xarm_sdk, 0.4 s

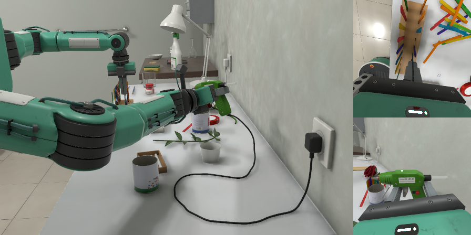R 734 241 182, 68 73 -3, 69 -62 37, 55. L 376 629 107, 0 5 -100, 100 4 0, 1. Base. Camera 636 -801 438, -3 95 -30, 100 2 -4
right.set_servo_cartesian([734.3, 241.3, 181.7, 95.0, -68.0, 132.7])
right.set_gripper_position(427)
left.set_servo_cartesian([375.6, 629.1, 106.8, 179.8, -3.0, 92.5])
left.set_gripper_position(9)
base.move(0.0, 0.0, 0.0)

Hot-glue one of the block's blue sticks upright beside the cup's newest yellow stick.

right.set_servo_cartesian([734.4, 241.4, 181.8, 95.0, -68.0, 132.7])
left.set_servo_cartesian([375.8, 630.7, 111.7, 179.8, -1.8, 92.5])
left.set_gripper_position(0)
base.move(0.0, -0.1, 0.0)
